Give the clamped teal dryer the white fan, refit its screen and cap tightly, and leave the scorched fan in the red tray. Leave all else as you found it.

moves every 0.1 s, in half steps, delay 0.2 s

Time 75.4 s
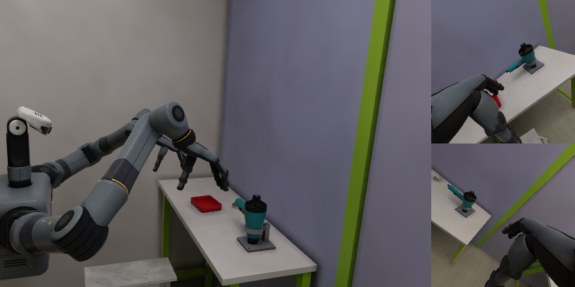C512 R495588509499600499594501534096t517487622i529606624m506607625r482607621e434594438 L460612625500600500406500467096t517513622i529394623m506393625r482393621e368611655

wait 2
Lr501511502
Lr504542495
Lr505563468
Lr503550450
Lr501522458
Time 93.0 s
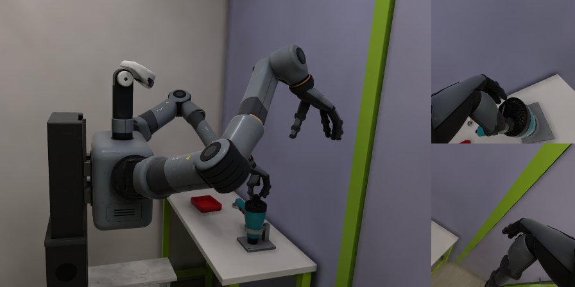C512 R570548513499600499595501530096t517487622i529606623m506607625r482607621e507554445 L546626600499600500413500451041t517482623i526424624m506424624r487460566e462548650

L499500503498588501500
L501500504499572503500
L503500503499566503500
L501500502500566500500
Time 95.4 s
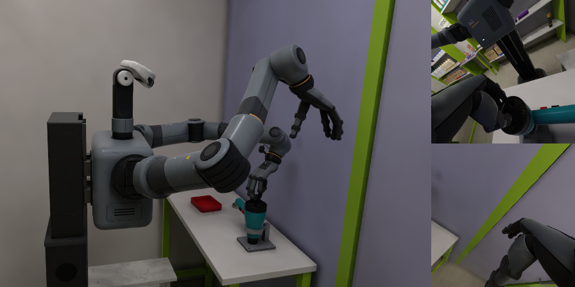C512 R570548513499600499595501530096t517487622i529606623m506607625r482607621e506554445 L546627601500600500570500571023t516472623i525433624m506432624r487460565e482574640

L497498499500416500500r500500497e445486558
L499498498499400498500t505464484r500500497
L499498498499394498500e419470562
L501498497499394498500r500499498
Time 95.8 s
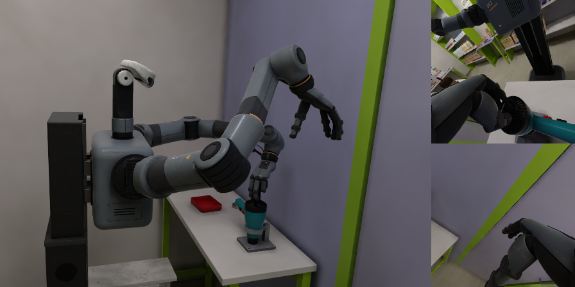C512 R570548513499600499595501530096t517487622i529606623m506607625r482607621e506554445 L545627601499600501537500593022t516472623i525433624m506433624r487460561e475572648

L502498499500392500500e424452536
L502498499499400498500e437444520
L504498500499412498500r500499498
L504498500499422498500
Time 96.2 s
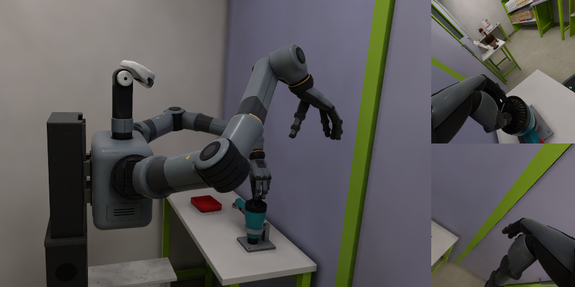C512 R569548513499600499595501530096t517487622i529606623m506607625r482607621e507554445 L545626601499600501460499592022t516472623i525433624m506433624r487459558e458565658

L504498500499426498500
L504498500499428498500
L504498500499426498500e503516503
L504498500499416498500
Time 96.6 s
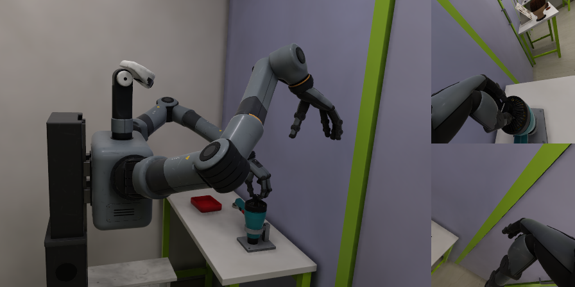C512 R569548513499600499595501530096t517487622i529606623m506607625r482607621e506554445 L545626600499600501415499553022t517472623i525433624m506434624r487458557e451557660

L506498500499402498500
L506498500499394498500
L507496502499392498500
L507496502500392500500
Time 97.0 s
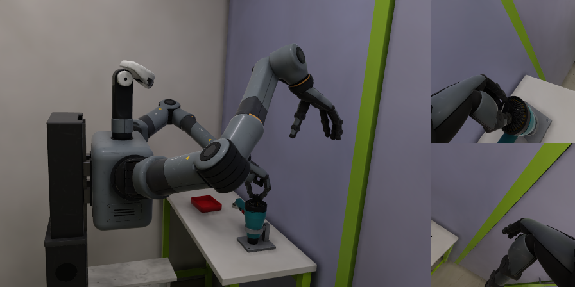C512 R569548513499600499595501530096t517487622i529606623m506607625r482607621e507554445 L545626600499600500400499493022t516472623i525434624m506434624r487458556e454560659

L505496502500392500500i499518494m500517493r500499500e580486435
L505496502502392499500t505470489i499514496m500513495
L503496503502392499500t504477492i499510497m500510496e569496428
L503496501500394500500t503483495i499507498m500507497e558478422
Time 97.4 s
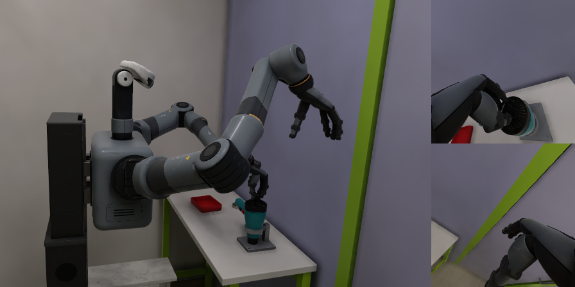C512 R569548513499600499595501530096t517487622i529606623m506607625r482607621e507554445 L546626600500600499436499423022t516472623i525434624m506434624r487458556e470559649

L503498501501396502500t503487497i500506499m500505498e547452411
L502496499501410502500t503488497i500505499e534450416
L502496499500434500500t502488498m500505499e520460434
L502496499500460500500t501495499i500502499m500502499e509472456
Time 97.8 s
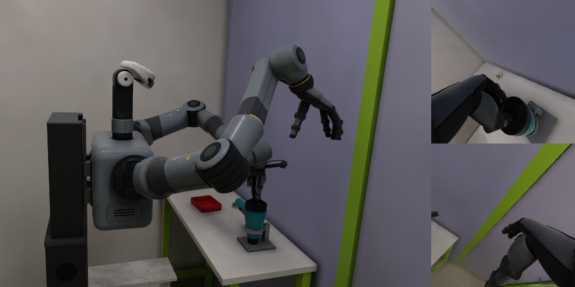C512 R570548513499600499595501530096t517487622i529606623m506607625r482607621e507554445 L546626600500600500509500400023t516473623i525433624m506433624r486457556e482554632

L500496500498482501500t500501500i500501500m500501500
L500498500498494501500i500499500m500500499e500490489
Lt500502500i500499500m500499500
L501498497500514500500t500502500i500498500m500498500e495484493
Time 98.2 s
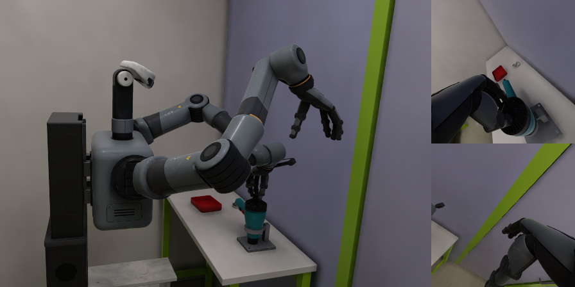C512 R570548513499600499595501530096t517487622i529606623m506607625r482607621e507554445 L546626601500600501541500409026t516474624i525432625m506432625r486457556e485549623

L501498497500534500500t500503500i500496500m500496500
L499500498500562500500t501507500i501493500m500492500r500502504
L499500498500588500500t501505500m500492500r500501505
L498500501501602502500i500497500m500497500r500501505
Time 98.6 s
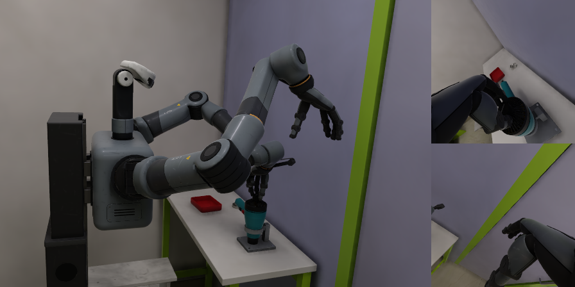C512 R570548513499600499595501530096t517487622i529606623m506607625r482607621e507554445 L546626601500600500531500405031t516477624i526430625m506429625r486457556e483545623

L498500501500606500500m500501500r500501506
L497500499500606500500
L497500499500606500500r500501504e433502571
L498502501500606500500
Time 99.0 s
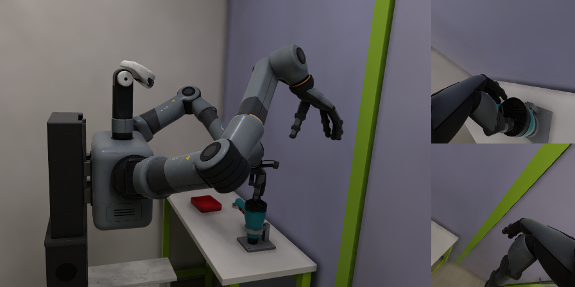C512 R570548513499600499595501530096t517487622i529606623m506607625r482607621e507554445 L546626600500600500461500408041t517482624i526425625m506423625r487459563e474542634

L499502503500606500500r500500501e428514564
L497502503500606500500
L497502503499606503500
L500502504499592503500e462502519
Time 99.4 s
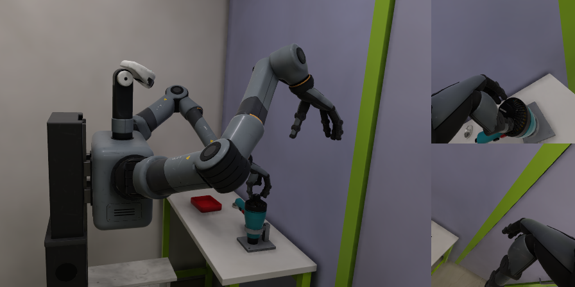C512 R570548513499600499595501530096t517487622i529606623m506607625r482607621e506554445 L546626600500600501407500464041t517482624i526425625m506424625r487460567e460544649

L501500504498574501500
L503498501498564501500
L501498502500560500500
L501500502500562500500e508536516
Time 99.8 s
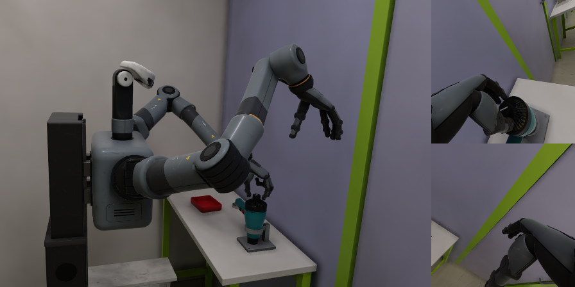C512 R569548513499600499595501530096t517487622i529606623m506607625r482607621e507555445 L545626600499600501405499531041t517482624i526425625m506424625r487460567e451545654

L499502503500564500500e514564525
L499502503500566500500e519576522
L498500501501582502500
L498500501501598502500
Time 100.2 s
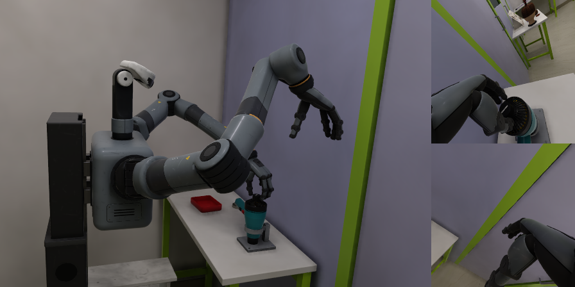C512 R569548513499600499595501530096t517487622i529606623m506607625r482607621e506554445 L546626600500600500428500570041t517482624i526425625m506424625r487460567e453552657

L499500498498606501500
L500500500500608500500
L500500500501608502500
L500500500503604501500t500498500i500503500m500502500e578518431
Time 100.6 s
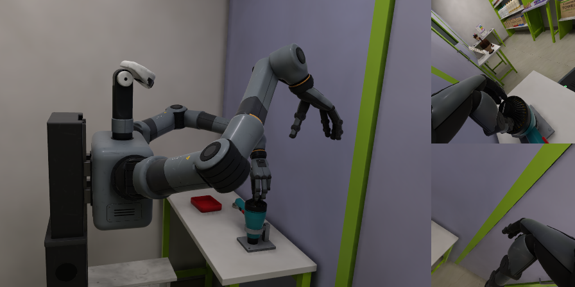C512 R570548513499600499595501530096t517487622i529606623m506607625r482607621e507554445 L545626601500600500488500599041t517482624i526425625m506424625r487460567e464565655

L500502500503586501500t500494499i500504499m500503499r500500499
L502500499503562501500t500498500i500502500m500502500r500499500
L500498500503536501500t500495500i499506500m500506500r500500501
Lt500491500i499511500m500511500r500500501
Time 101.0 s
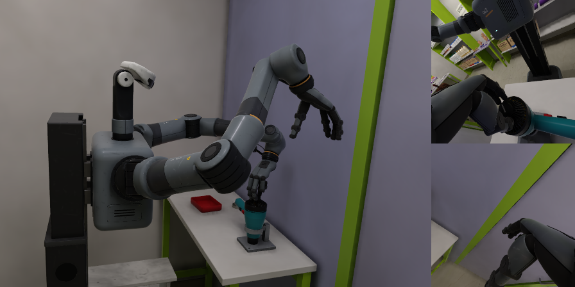C512 R570548513499600499595501530096t517487622i529606623m506607625r482607621e507555445 L545626601500600499553501585039t517481624i526426625m506425625r487460567e479571643

L499500503502504499500t500489500i499511500m500511500
Lt500502500i500501500m500505500
Lt502488497i499507498m500505498r500500498
Lt503472490i499514495m500511494r500500497
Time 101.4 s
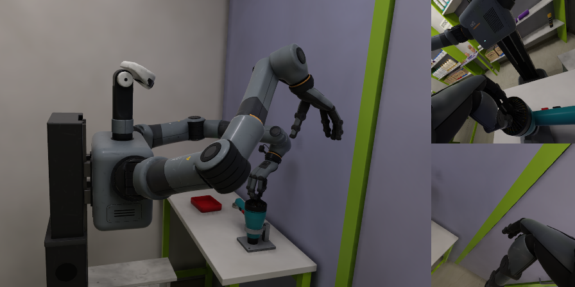C512 R570548513499600499595501530096t517487622i529606623m506607625r482607621e507555445 L545626601500600499570501571025t516475624i525433625m506433625r487460567e482572639

L501502502502496499500t505461483i498520492m500517491r500500497
L501500502500480500500r500500497
L500500500500460500500t505462484i498521492m500519492r500500497
L500500500500432500500r500500497e456486547
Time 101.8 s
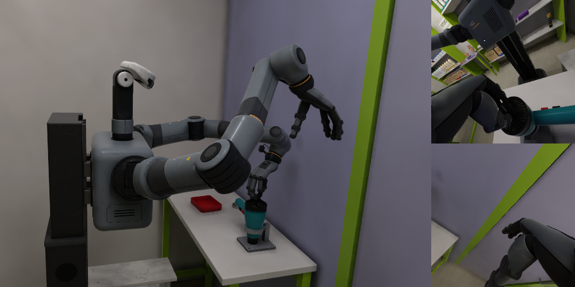C512 R570548513499600499595501530096t517487622i529606623m506607625r482607621e507555445 L546626601500600500570500572022t516473623i525434625m506435624r487460564e482572639

L500498500502408499500r500500497
L500498500499396498500e422472565
L500498500499394498500r500499497
L500498500499398498500e424460542
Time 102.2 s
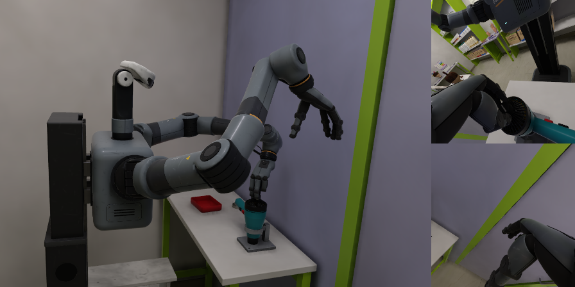C512 R569548513499600499595501530096t517487622i529606623m506607625r482607621e507554445 L545626601499600501529499596022t515473623i525435625m506434624r487460561e473569649

L503498501499400498500
L503498501499410498500t507463483m500519491r500499498e446440510
L503498501499422498500
L503498501500428500500
